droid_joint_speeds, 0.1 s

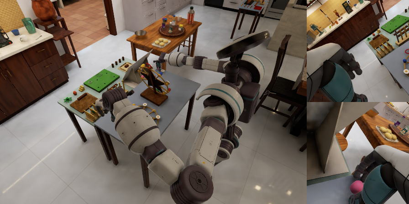R joints 72 28 -59 31 30 -50 56, 943 -507 826, 2 -3 -100, 75 -66 3, 42, tips 21 27 153, 34 89 154, 9 89 154. L joints 77 108 -47 118 96 -66 15, 464 583 1333, 4 0 -100, -100 0 -4, 50, tips 21 -23 153, 34 -93 155, 9 -93 155. Torso joints 549. Base. Camera -133 927 2085, 44 -54 -71, -78 -62 -2

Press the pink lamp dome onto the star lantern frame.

[0.00, 0.00, 0.00, 0.00, 0.00, 0.00, 0.00, 0.69, 0.001, 0.039, 0.000, 0.000, -0.030, 0.000, 0.000, -0.030, 0.000, 0.00, 0.00, 0.00, 0.00, 0.00, 0.00, 0.00, 0.58, 0.000, 0.000, 0.000, 0.000, 0.000, 0.000, 0.000, 0.000, 0.000, 0.000, 0.000, 0.000, 0.00]
